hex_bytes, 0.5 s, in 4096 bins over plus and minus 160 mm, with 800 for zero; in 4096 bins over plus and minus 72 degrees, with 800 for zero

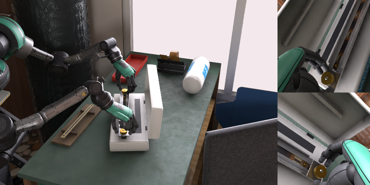R -63 761 1017, -1 100 0, 100 1 0, 36, tips 15 21 125, 24 72 125, 6 72 125, -10 40 63, -22 39 57. L -70 761 1331, -1 100 0, -81 -1 59, 35, tips 15 -22 124, 24 -71 125, 6 -71 125, -10 -40 65, -21 -39 59. Base. Camera 847, 0 50 86, 100 1 0

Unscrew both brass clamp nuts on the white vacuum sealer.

7FC7EE8067FE803E7DB9E7FE84C7F38007CF8018007C58088007FF82080180380E7FA7FA7FE7F0802E75B768027CF800800834800800834800800800800800800800800800800
